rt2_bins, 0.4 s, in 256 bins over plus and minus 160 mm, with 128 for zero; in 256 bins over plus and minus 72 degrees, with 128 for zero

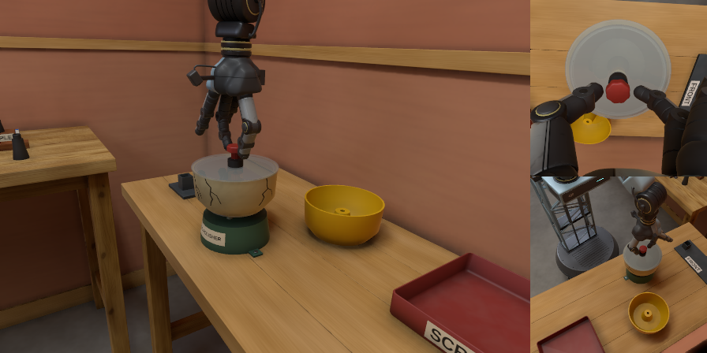R 701 1 221, -1 0 -100, 19 98 0, 44, tips 0 -35 176, 30 119 162, 0 33 178, -30 125 156. Camera 225 -577 420, 66 67 -34, 72 -69 3

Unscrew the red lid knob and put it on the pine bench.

0 128 128 128 127 128 57 180 128 128 128 128 130 127 128 128 128 128 128 128
